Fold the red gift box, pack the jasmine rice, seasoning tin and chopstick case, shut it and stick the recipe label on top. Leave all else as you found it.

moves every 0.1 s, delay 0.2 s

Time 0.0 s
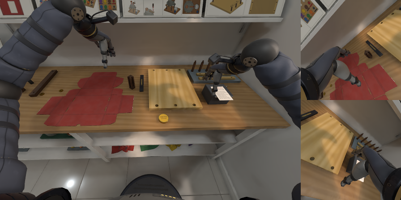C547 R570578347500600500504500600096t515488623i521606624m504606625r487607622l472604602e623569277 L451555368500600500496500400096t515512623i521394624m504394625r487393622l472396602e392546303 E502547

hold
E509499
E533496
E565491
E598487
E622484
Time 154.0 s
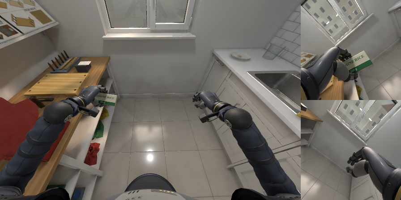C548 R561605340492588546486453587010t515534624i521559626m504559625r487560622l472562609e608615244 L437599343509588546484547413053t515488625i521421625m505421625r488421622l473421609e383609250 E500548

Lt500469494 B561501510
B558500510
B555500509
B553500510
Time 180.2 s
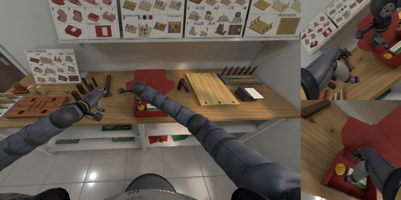C548 R483628369500600500497500600073t515503624i521591625m504590625r487591622l473590609e553597304 L438606343508588546484547413081t515501624i521405625m504406625r488405622l473404607e368586248 E500548

R540473472501500500500
R546477473503499500500
R551482476506498500500
R557487479509497501500e562504476
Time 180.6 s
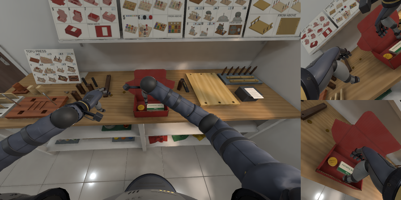C548 R497616359500600503497497600073t515503624i521591625m504590625r487591622l473590609e569599301 L438606343509588546484547413081t515501624i521405625m504406625r488405622l473404607e368586248 E500548

R562492482512496501500e569502466
R563494483513496501500e571498457
R563494484513496502500
R562494484514496502500
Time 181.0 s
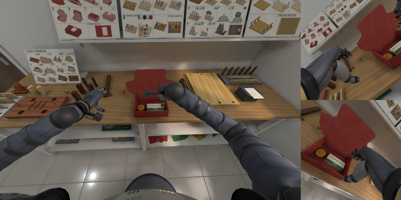C548 R522610351498598518492481598073t515503624i521591625m504590625r487591622l473590609e598600287 L438606343509588546484547413081t515501624i521405625m504406625r488405622l473404607e368586248 E500548

R562494484514496501500
R563493484514497501500
R557494486512497502500
R532496491507497501500
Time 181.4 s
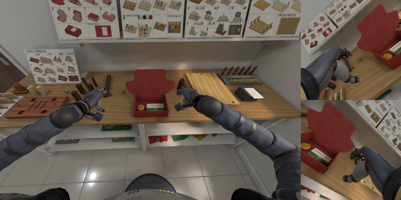C548 R549607345494592538487461591073t515503624i521591625m504590625r487591622l473590609e626588258 L438606343509588546484547413081t515501624i521405625m504406625r488405622l473404607e368586248 E500548

hold
R499500502
hold
hold
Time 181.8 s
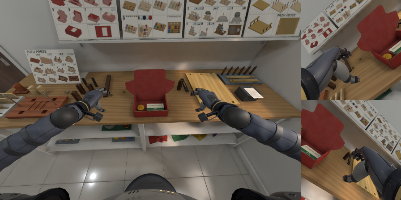C548 R560605342492588546485453587073t515503624i521591625m504590625r487591622l473590609e632578249 L438606343508588546484547413081t515501624i521405625m504406625r488405622l473404607e368586248 E500548

hold
R502500499
R501500499
hold
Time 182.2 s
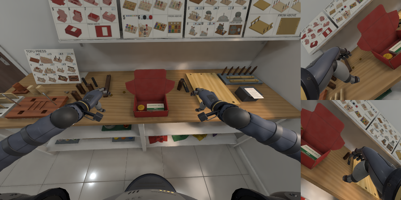C548 R561606342492588546485453587073t515503624i521591625m504590625r487591622l473590609e632578248 L438606343508588546484547413081t515501624i521405625m504406625r488405622l473404607e368586248 E500548

hold
hold
hold
Re498508498
Re494519495
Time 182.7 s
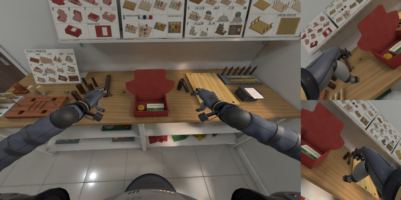C548 R561606342492588546485453587073t515503624i521591625m504590625r487591622l473590609e632577248 L438606343508588546484547413081t515501624i521405625m504406625r488405622l473404607e368586248 E500548

Re490527493
Re487531492
R500500500e485533492
Re481535493
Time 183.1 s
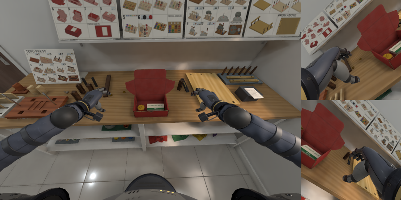C548 R561606341492588546485453587073t515503624i521591625m504590625r487591622l473590609e629588245 L438606343508588546484547413081t515501624i521405625m504406625r488405622l473404607e368586248 E500548

Re478537493
Re475537494
Re471537495
Re473530496
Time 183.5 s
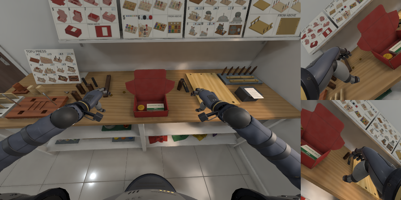C548 R561606342492588546485453587073t515503624i521591625m504590625r487591622l473590609e620603242 L438606343508588546484547413081t515501624i521405625m504406625r488405622l473404607e368586248 E500548

hold
hold
hold
B500500501
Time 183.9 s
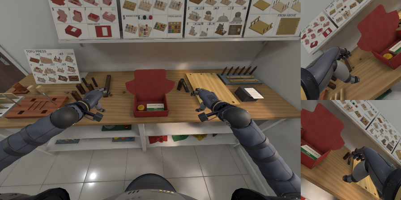C548 R561606342492588546485453587073t515503624i521591625m504590625r487591622l473590609e613611241 L438606343508588546484547413081t515501624i521405625m504406625r488405622l473404607e368586248 E500548

B500500505
B500500512
B500500518
B500500524
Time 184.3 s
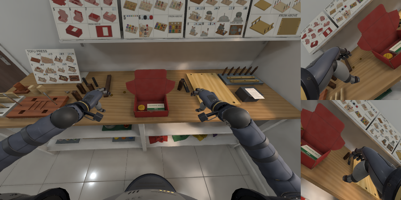C548 R561606342492588546485453587073t515503624i521591625m504590625r487591622l473590609e613611241 L438606343508588546484547413081t515501624i521405625m504406625r488405622l473404607e368586248 E500548

R499500500 L499500500 B500500529
B500500535
L499500499 B500500540
B500500546
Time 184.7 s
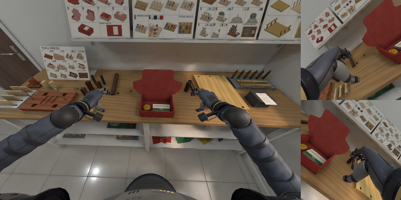C548 R561606342492588546485453587073t515503624i521591625m504590625r487591622l473590609e613611241 L438606343508588546484547413081t515501624i521405625m504406625r488405622l473404607e368586248 E500548

B500500551
R499500500 B500500555
B500500559
B500500564
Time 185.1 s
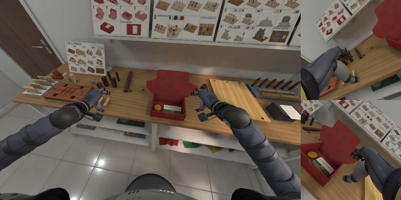C548 R561606342492588546485453587073t515503624i521591625m504590625r487591622l473590609e613611242 L438606342508588546484547413081t515501624i521405625m504406625r488405622l473404607e368585247 E500548

L499500500500499500500 B500500568
B500500571
B500500574
B500500577
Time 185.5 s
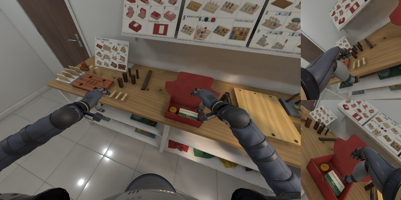C548 R561606342492588546485453587073t515503624i521591625m504590625r487591622l473590609e613611242 L438606342508588546484547413081t515501624i521405625m504406625r488405622l473404607e368586247 E500548

L500500499 B500500580
R499499500 B500500582
B500500584
B500500585
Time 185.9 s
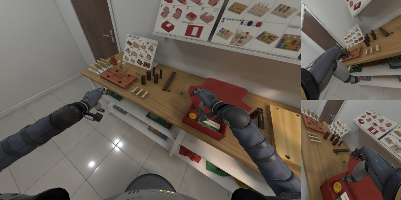C548 R560606342492588546485453587073t515503624i521591625m504590625r487591622l473590609e612611242 L437606342508588546484547413081t515501624i521405625m504406625r488405622l473404607e368586247 E500548

R500500500 B500500586
B500500586
B500500586
B500500586
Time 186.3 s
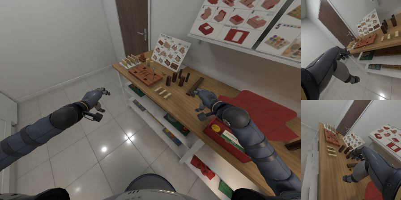C548 R560606342492588546485453587073t515503624i521591625m504590625r487591622l473590609e612611242 L438606342508588546484547413081t515501624i521405625m504406625r488405622l473404607e368586247 E500548

B500500585
B500500584
B500500582
B500500580
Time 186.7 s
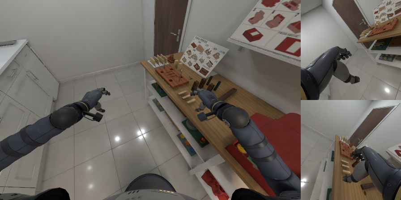C548 R560606342492588546485453587073t515503624i521591625m504590625r487591622l473590609e612611242 L438606342508588546484547413081t515501624i521405625m504406625r488405622l473404607e368586247 E500548

B500500577
B500500575
B500500571
R501500499 B500500567
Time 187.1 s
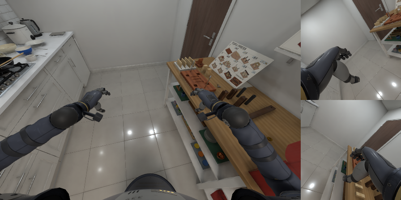C548 R560606342492588546485453587073t515503624i521591625m504590625r487591622l473590609e612611242 L438606342508588546484547413081t515501624i521405625m504406625r488405622l473404607e368586247 E500548

B500500563
B500500560
L501500500 B500500555
B500500550
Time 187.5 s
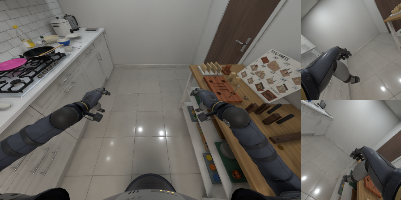C548 R561606342492588546485453587073t515503624i521591625m504590625r487591622l473590609e613611242 L438606342508588546484547413081t515501624i521405625m504406625r488405622l473404607e368586247 E500548

B500500545
B500500539
L501499500 B500500534
R501500500 B500500528
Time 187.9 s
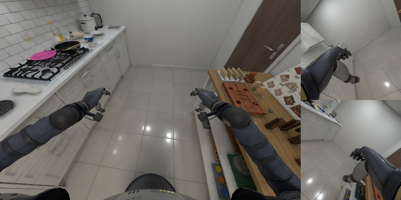C548 R561606342492588546485453587073t515503624i521591625m504590625r487591622l473590609e613611242 L438606342508588546484547413081t515501624i521405625m504406625r488405622l473404607e368586247 E500548

B500500523
B500500517
R501500499 L501500501500501500500 B500500511
hold
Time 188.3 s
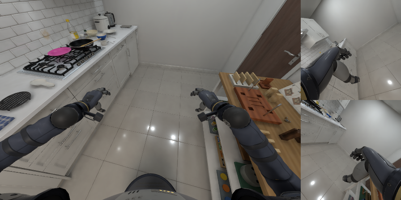C548 R561606342492588546485453587073t515503624i521591625m504590625r487591622l473590609e613611242 L438606342508588546484547413081t515501624i521405625m504406625r488405622l473404607e368586248 E500548

L500500500500500500500 B497500501
B491500500
B483500500
B475500499
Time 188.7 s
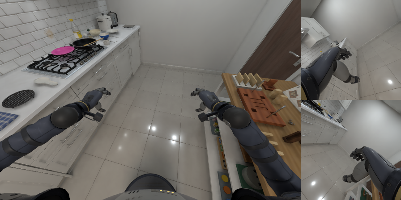C548 R561606341492589546485454587073t515503624i521591625m504590625r487591622l473590609e613611240 L438606342508588546484547413081t515501624i521405625m504406625r488405622l473404607e368586247 E500548

B468500499
B461500500
B455500500
B449500500
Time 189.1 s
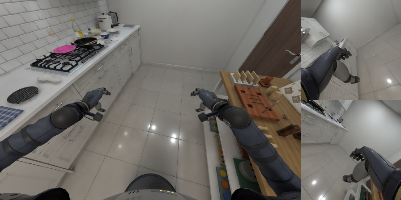C548 R561606341492588546485453587073t515503624i521591625m504590625r487591622l473590609e613611241 L438606342508588546484547413081t515501624i521405625m504406625r488405622l473404607e368586247 E500548

B444500499
B439500500
B435500500
B432500500
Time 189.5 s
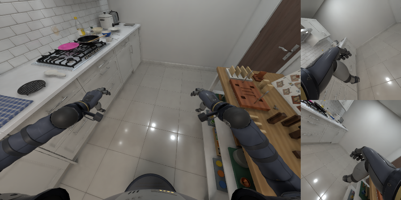C548 R561606341492588546485453587073t515503624i521591625m504590625r487591622l473590609e613611241 L438606342508588546484547413081t515501624i521405625m504406625r488405622l473404607e368586247 E500548

B430500499
B429500499
B428500500
B428500500
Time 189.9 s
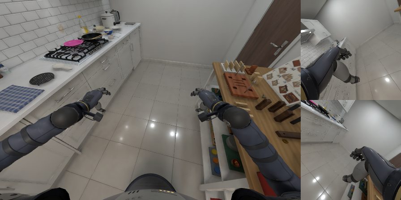C548 R561606342492588546485453587073t515503624i521591625m504590625r487591622l473590609e613611241 L438606343508588546484547413081t515501624i521405625m504406625r488405622l473404607e368586248 E500548

B430500500
B432500499
B434500499
B438500500
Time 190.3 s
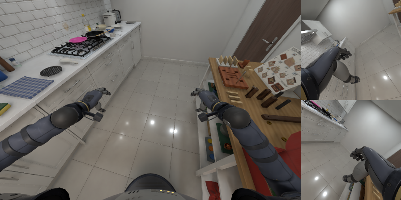C548 R561606342492588546485453587073t515503624i521591625m504590625r487591622l473590609e613611242 L438606343508588546484547413081t515501624i521405625m504406625r488405622l473404607e368586248 E500548

B443500500
B448500500
B453500500
B460500500
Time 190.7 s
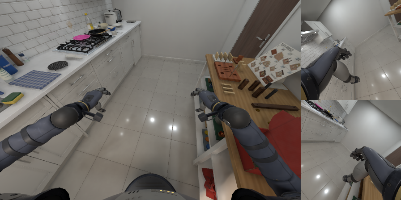C548 R561606342492588546485453587073t515503624i521591625m504590625r487591622l473590609e613611242 L438606343508588546484547413081t515501624i521405625m504406625r488405622l473404607e368586248 E500548

B467500500
B474500500
B481500500
B489500500
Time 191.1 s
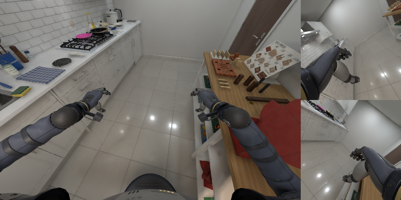C548 R561606342492588546485453587073t515503624i521591625m504590625r487591622l473590609e613611242 L438606343508588546484547413081t515501624i521405625m504406625r488405622l473404607e368586248 E500548

B496500498
B500500489
B500500475
R502500500 L502500501 B500500459
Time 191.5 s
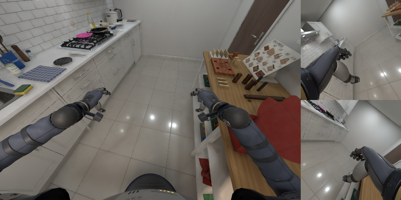C548 R561606342492588546485453587073t515503624i521591625m504590625r487591622l473590609e613611241 L438606343509588546484547413081t515501624i521405625m504406625r488405622l473404607e368586248 E500548

B500500447
B500500437
R501500500 B500500431
B500500428
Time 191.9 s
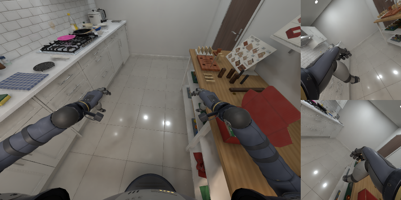C548 R561606341492588546485453587073t515503624i521591625m504590625r487591622l473590609e613611241 L438606343508588546484547413081t515501624i521405625m504406625r488405622l473404607e368586248 E500548

B500500430
L501499500 B500500436
B500500444
B500500455
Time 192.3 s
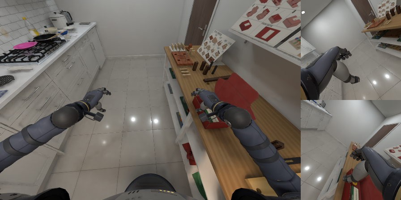C548 R561606341492588546485453587073t515503624i521591625m504590625r487591622l473590609e613610241 L438606343508588546484547413081t515501624i521405625m504406625r488405622l473404607e368587248 E500548

R499500500 B500500469
L498500499 B500500486
R498500500 L497500499
L498500499
